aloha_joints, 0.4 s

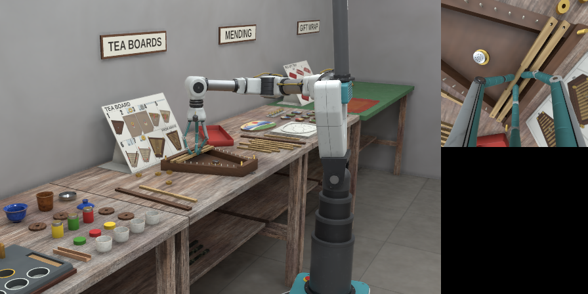R joints 85 38 -77 77 -100 94 -132, 631 -177 51, 0 0 -100, 98 -19 0, 21, tips 0 -6 200, 18 14 200, -17 14 200. Torso joints 285. Base. Camera -212 1920 687, 32 -91 -26, -94 -33 1
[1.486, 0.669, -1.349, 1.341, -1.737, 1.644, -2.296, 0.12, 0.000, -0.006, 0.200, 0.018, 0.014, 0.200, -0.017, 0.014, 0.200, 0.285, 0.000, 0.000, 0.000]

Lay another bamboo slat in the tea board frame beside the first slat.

[1.485, 0.668, -1.350, 1.338, -1.738, 1.642, -2.298, 0.10, 0.000, -0.007, 0.200, 0.018, 0.011, 0.199, -0.017, 0.012, 0.200, 0.285, 0.000, 0.000, 0.000]
